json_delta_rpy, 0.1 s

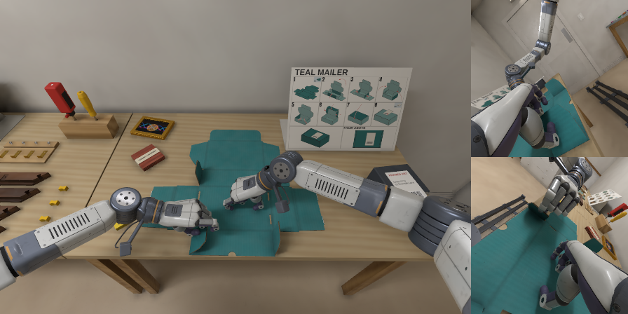R 488 -24 8, 1 1 -100, 2 100 1, 38, tips 13 10 115, 16 84 116, 6 44 74, -9 40 66, -21 39 60. L 395 77 44, -2 -56 -83, 3 83 -56, 23, tips 14 -21 106, 16 -74 107, 6 -43 74, -10 -41 66, -21 -40 60. Base. Head 0 48. Camera 125 0 651, 67 0 -74, 0 -100 0

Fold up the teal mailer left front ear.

{"right": {"grip": 0.24, "thumb": {"thumb_x": 1.3, "thumb_y": 0.2, "thumb_z": -0.1}}, "left": {"position": {"x": 0.1, "y": -7.0, "z": -5.9}, "grip": 0.25}}
